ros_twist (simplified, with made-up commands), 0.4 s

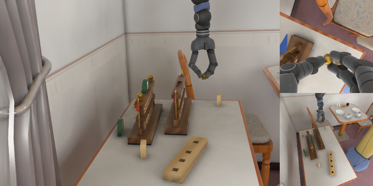R 513 -652 145, -2 0 -100, -100 -5 2, 7, tips 0 -15 175, 15 16 177, -15 13 176. Base. Camera 979 854 541, -10 -95 -29, -99 12 -5

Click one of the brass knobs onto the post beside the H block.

twist: {linear: {x: 0.168, y: 0.055, z: 0.120}, angular: {x: -0.01, y: 0.00, z: -0.58}}
gripper: {position: 0.000}
thumb: {thumb_x: 0.000, thumb_y: -0.004, thumb_z: 0.000}
index: {index_x: 0.000, index_y: 0.000, index_z: 0.000}
middle: {middle_x: 0.000, middle_y: 0.000, middle_z: 0.000}
cmd_vel: {linear: {x: 0.000, y: 0.000}, angular: {z: 0.000}}
